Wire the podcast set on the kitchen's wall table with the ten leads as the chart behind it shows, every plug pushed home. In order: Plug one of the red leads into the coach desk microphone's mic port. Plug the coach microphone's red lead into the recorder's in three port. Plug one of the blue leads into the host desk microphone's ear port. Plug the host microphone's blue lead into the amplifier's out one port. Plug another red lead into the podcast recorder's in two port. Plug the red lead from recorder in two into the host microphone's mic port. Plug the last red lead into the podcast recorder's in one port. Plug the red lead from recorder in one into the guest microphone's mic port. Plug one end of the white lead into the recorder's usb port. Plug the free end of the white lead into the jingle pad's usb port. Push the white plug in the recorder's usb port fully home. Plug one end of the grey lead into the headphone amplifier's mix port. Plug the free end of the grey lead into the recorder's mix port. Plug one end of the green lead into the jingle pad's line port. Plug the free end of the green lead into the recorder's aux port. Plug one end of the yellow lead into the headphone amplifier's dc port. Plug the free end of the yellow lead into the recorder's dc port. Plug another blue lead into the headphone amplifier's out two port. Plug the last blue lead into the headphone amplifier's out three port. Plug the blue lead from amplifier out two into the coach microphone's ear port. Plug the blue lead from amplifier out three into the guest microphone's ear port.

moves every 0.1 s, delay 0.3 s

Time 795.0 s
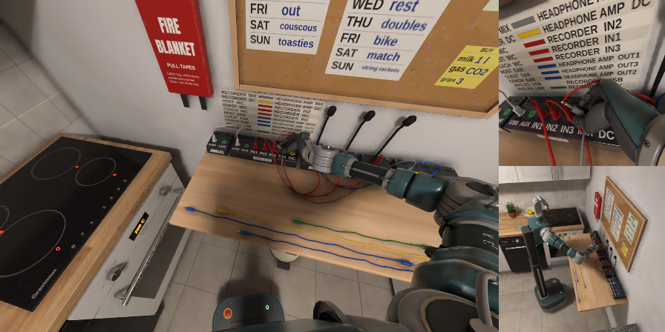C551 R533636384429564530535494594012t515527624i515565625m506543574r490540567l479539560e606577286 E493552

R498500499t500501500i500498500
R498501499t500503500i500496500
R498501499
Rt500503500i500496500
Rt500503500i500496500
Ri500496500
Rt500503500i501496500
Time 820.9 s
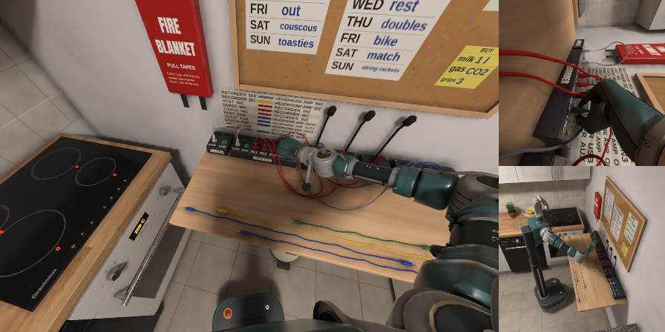C551 R536636381505563577404481522006t510532623i516561625m506545563r490542556l478542551e607572286 E493552

R498494489r500500502l500500502
R498491484m500500505r500500502l501500502
R497486478r500500502
R496483473m500500502r500500502
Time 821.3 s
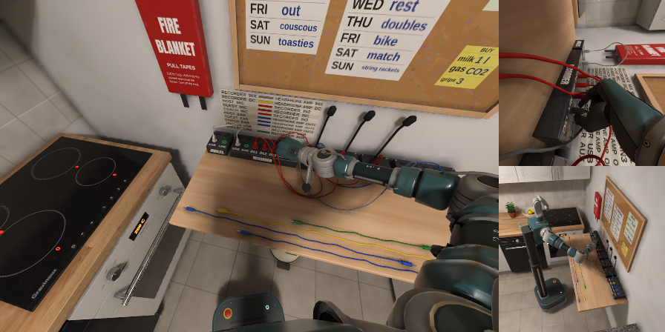C551 R536636380505563577404481522006t514532624i516562625m507544568r490540562l478539555e608572285 E493552

R494480469r500500502l500500502
R493480466r500500502e511484486
R492481465l500500502e510485486
R491482465e509487486
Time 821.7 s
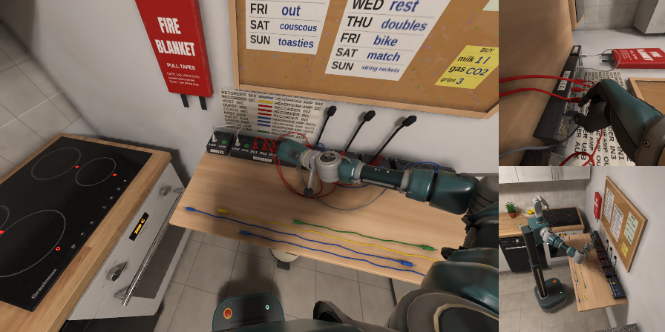C551 R535630370505563577404481522006t514532624i516562625m507544574r490540564l479539557e613566280 E493552

R492485470
R493489478
R496494487
hold
